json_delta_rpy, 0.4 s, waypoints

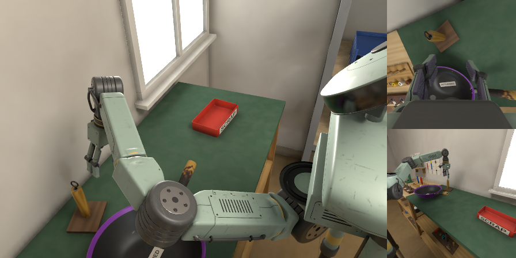R 781 35 224, 18 16 -97, -26 -94 -20, 66. Base. Camera 268 512 845, 33 -71 -62, -92 -39 -4

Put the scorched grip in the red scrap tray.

{"arm": {"position": {"x": -86.2, "y": -64.2, "z": -13.1}, "rotation": {"roll": 14.2, "pitch": -0.7, "yaw": -25.7}}, "base": {"forward": -0.2, "left": -0.2, "turn_left": 0.0}}
